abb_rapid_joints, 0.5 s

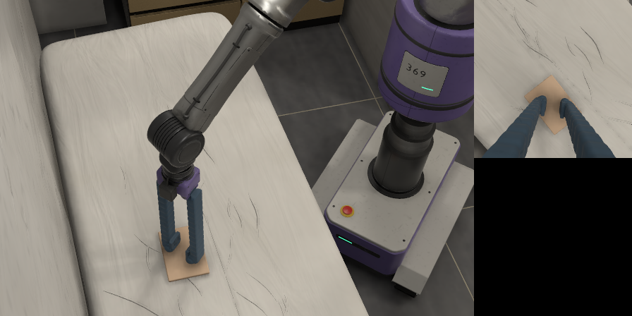R joints 19 64 68 0 48 -19, 869 -291 27, 1 0 -100, 0 100 0, 36. Torso joints 200. Camera 1551 235 1517, -52 -30 -80, -51 86 2
MoveAbsJ [19.2,63.6,67.9,0.2,47.7,-19.4], vmax, fine, tool0;
g_MoveTo 35.6;
Set_torso [199.7];

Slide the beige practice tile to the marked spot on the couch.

MoveAbsJ [26.9,59.1,80.2,-0.1,40.3,-26.8], vmax, fine, tool0;
g_MoveTo 35.3;
